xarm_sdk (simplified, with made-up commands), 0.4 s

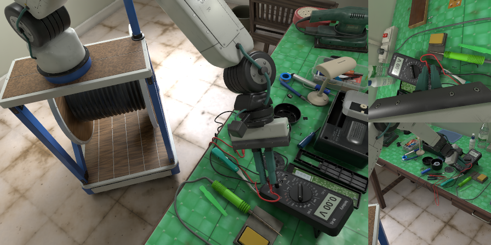R 823 460 81, 68 1 -74, -39 -84 -37, 8. Camera 1026 284 582, -62 5 -78, 21 97 -10
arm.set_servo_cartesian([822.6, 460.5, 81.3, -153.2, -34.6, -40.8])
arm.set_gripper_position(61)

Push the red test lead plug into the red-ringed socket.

arm.set_servo_cartesian([822.6, 460.4, 81.4, -153.2, -34.6, -40.8])
arm.set_gripper_position(0)
